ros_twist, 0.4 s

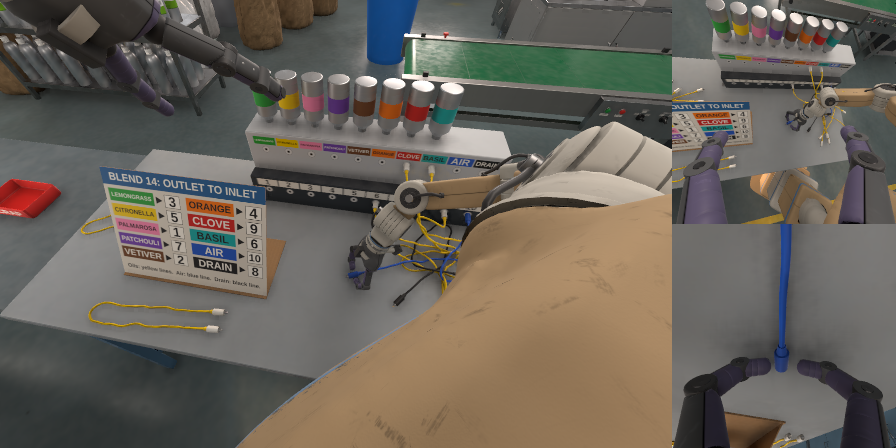R 285 -342 11, 18 29 -94, -84 54 0, 26, tips 0 -22 130, 0 21 131. L 366 -166 555, 11 -57 -82, -82 -51 25, 126, tips 0 75 146, 0 -74 147. Base. Head -45 52. Camera 68 -57 706, 43 -43 -79, -71 -71 0

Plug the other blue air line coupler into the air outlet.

right_twist: {linear: {x: -0.002, y: 0.002, z: -0.023}, angular: {x: 0.00, y: 0.00, z: 0.00}}
right_gripper: {position: 0.026}
right_thumb: {thumb_x: 0.000, thumb_y: 0.000, thumb_z: 0.000}
right_index: {index_x: 0.000, index_y: 0.000, index_z: 0.000}
left_twist: {linear: {x: 0.000, y: 0.000, z: 0.000}, angular: {x: 0.00, y: 0.00, z: 0.00}}
left_gripper: {position: 0.126}
left_thumb: {thumb_x: 0.000, thumb_y: 0.000, thumb_z: 0.000}
left_index: {index_x: 0.000, index_y: 0.000, index_z: 0.000}
cmd_vel: {linear: {x: 0.000, y: 0.000}, angular: {z: 0.000}}
head: {pan: 0.00, tilt: 0.00}
